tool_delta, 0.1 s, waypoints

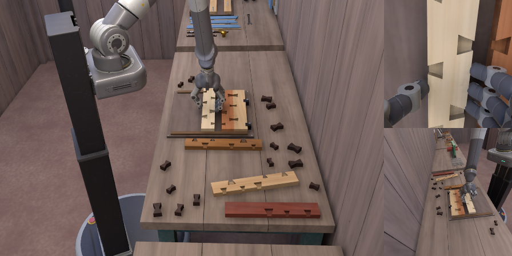R 32 1029 1548, 2 100 3, 100 -1 -6, 52, tips 0 -38 175, 30 37 177, 0 37 178, -30 37 178. Base. Camera 1077, -3 60 80, 100 4 0

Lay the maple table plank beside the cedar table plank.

R498499501500500500486t500519495i500489498m500489498r500488498 B501500500
